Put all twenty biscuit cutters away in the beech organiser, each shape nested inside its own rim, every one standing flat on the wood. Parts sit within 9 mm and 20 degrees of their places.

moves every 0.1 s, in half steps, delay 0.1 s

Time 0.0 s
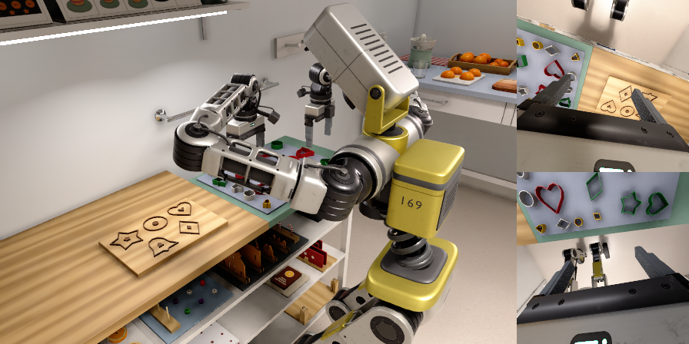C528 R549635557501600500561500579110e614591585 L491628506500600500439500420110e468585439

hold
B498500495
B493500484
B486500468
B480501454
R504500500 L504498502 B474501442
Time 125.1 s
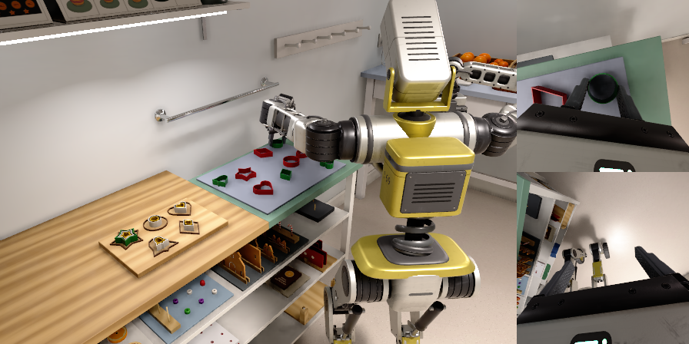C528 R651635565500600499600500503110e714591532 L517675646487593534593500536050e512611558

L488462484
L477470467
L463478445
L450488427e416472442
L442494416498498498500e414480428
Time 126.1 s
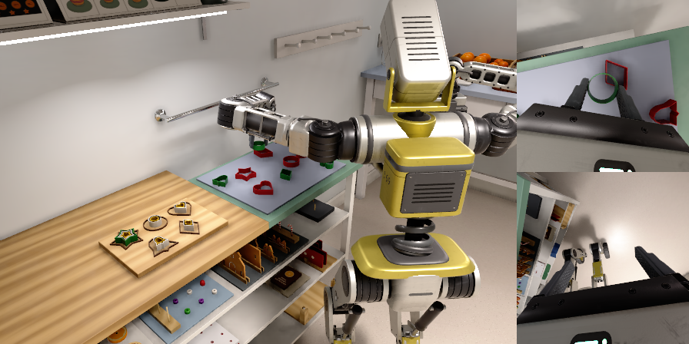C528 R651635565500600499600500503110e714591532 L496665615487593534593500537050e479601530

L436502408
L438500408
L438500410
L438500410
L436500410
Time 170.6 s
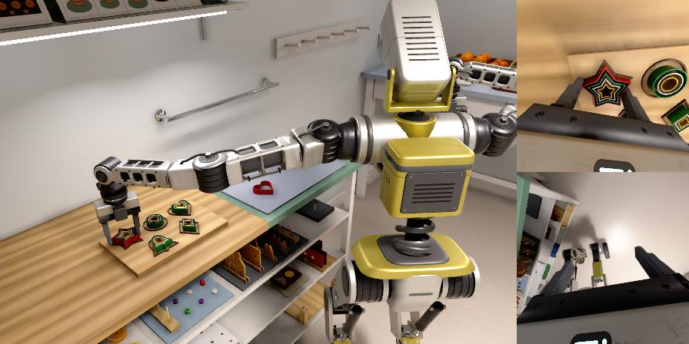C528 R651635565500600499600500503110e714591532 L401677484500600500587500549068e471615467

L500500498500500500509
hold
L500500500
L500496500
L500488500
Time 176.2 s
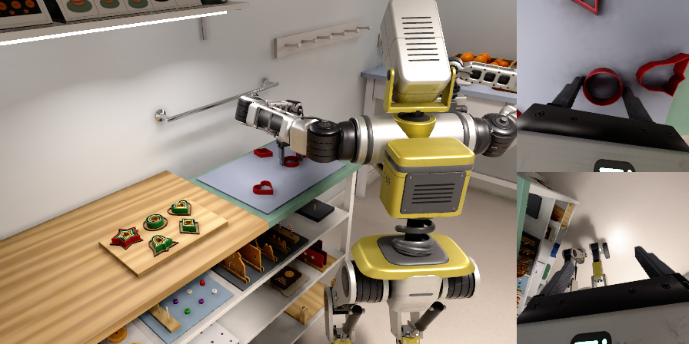C528 R651635565500600499600500503110e714591532 L530679605499600500589501546074e493604546

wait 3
L500500500500500500494
hold
hold
L500490498
L500478498
L500466500
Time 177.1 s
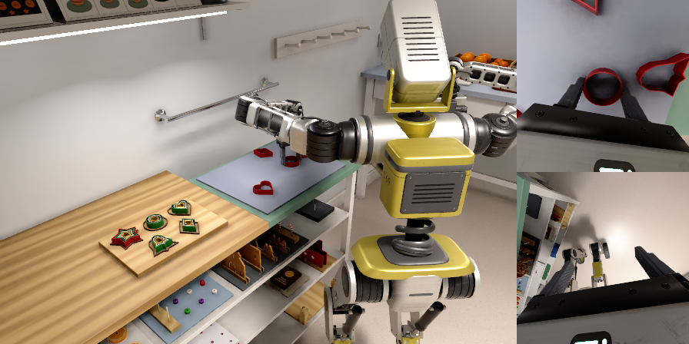C528 R651635565500600499600500503110e714591532 L530678605499600500589501546064e493604546

L498460500
L486462488
L469470471500498500500e469482469
L451480453500496500500e455484451
L436488442500496500500
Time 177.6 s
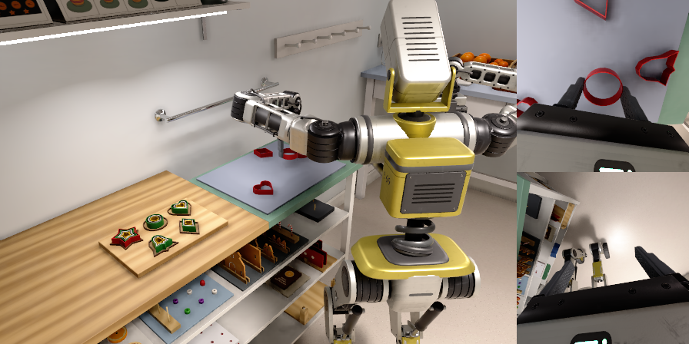C528 R651635565500600499600500503110e714591532 L526669602499600500589501546064e489600542

L424494432498496500500
L418496426498496500500
L416498422498496500500
L418500424500496500500
L418500424500496500500
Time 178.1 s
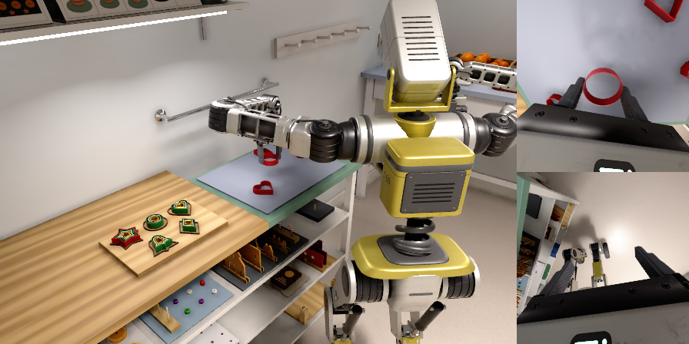C528 R651635565500600499600500503110e714591532 L506667583500600500587500550064e474600520

L418500424498496500500
L418500424498496500500
L418500424500496500500
L416500424500496502500
L416500424498496502500
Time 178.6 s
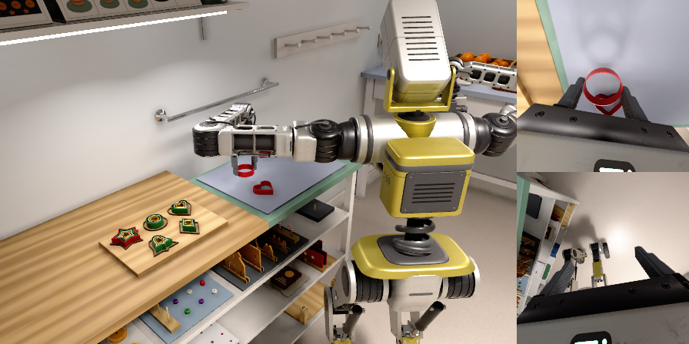C528 R651635565500600499600500503110e714591532 L484667563500600500585500553064e467606493

L418500422498494500500e510528420
L418500424e514532424
L418500424500496500500
L416500424498496502500
L416500424498496502500
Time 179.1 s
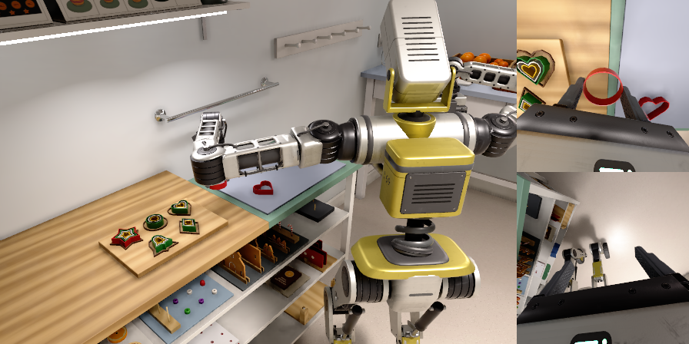C528 R651635565500600499600500503110e714591532 L461667542500600500583500556064e470614471

L418500424500496502500e519512453
L418500424500496500500e517516464
L418500424500494500500e513508472
L418502426e509504480
L422500428498496502500e506500488
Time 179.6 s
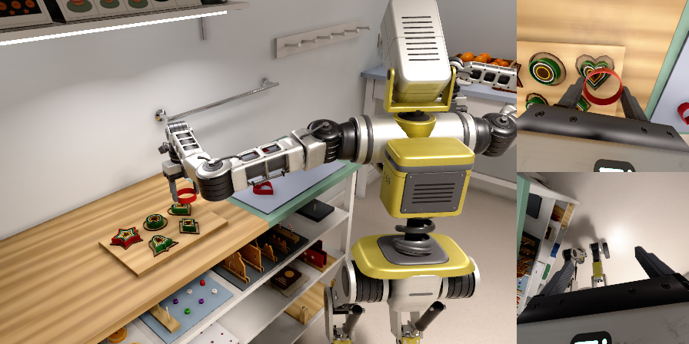C528 R651635565500600499600500503110e714591532 L438667521500600500580500560064e474617459

L430500438498496502500e502498496
L441502448500496502500e500500500
L457506461500496502500e500500500
L471508473
L484510486
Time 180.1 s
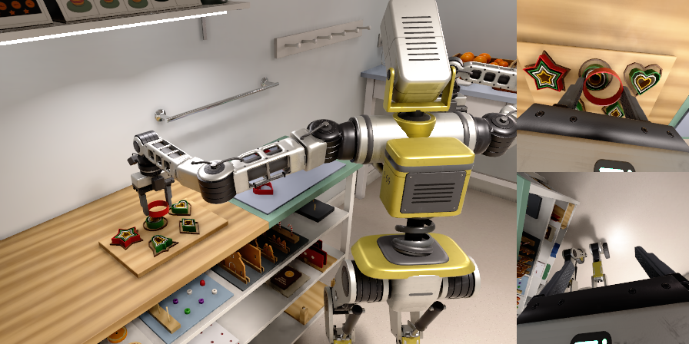C528 R651635565500600499600500503110e714591532 L421667505500600500578501563064e475617458

L494510496
hold
hold
L500500500
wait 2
L500504500
